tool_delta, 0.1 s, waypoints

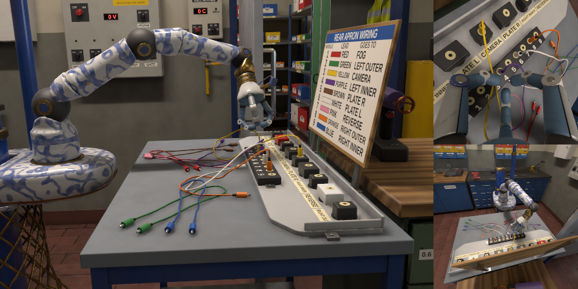R 122 232 1231, 17 82 -54, -93 -5 -37, 18, tips 0 -17 133, 15 8 132, -15 9 132. Base. Camera 1203, -1 22 97, 100 3 0

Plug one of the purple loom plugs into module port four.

R499500524500501500501t500500500i500500500m501499499 B500500500
